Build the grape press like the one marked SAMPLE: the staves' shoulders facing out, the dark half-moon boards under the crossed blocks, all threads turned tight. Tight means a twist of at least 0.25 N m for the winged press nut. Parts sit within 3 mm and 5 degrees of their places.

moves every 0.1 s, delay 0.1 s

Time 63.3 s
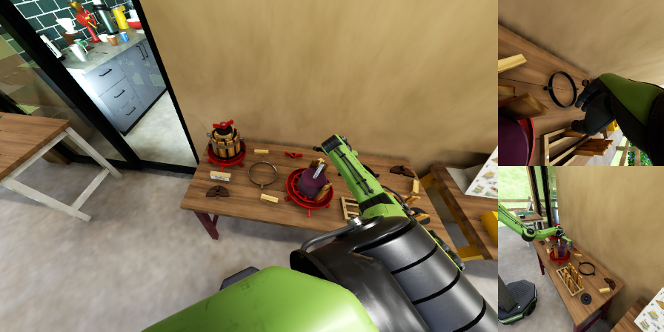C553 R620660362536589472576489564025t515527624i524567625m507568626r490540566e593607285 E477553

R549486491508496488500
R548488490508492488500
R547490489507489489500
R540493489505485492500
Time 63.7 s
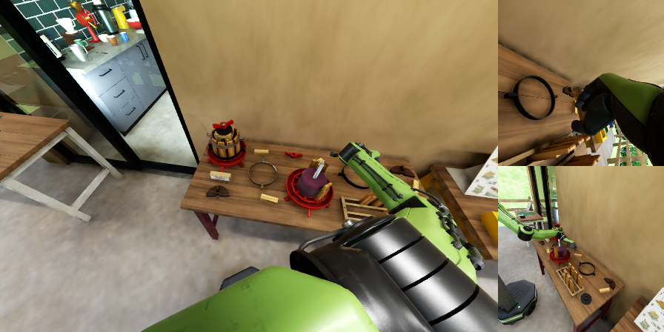C553 R641655359551585485568471567025t515527624i524567625m507568626r490540566e606595277 E477553

R532496489503483494500
R521501489500483498500
R513505489497483500500
R506511488494483503500
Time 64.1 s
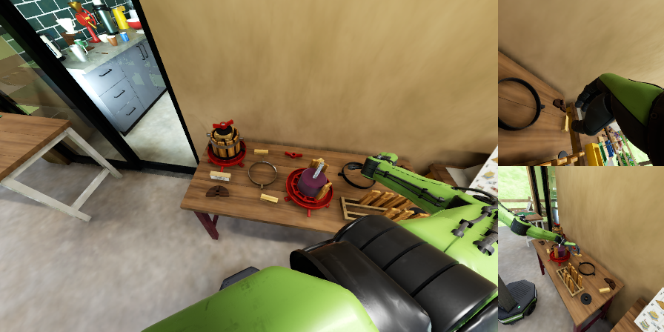C553 R653654355558581501548465580025t515527624i524567625m507568626r490540566e615579274 E477553

R501515486492484505500
R497518482490487507500
R494520480489488507500
R492520479489490508500
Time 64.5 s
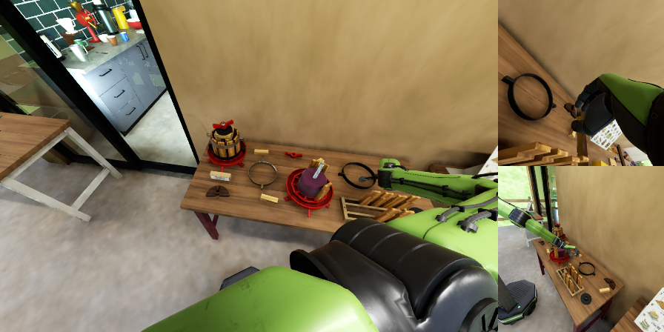C553 R653660350551586503532478592025t515527624i524567625m507568626r490540566e617567277 E477553

R492518479489493507500
R493514482491495506500
R494510487493497504500
R497505493
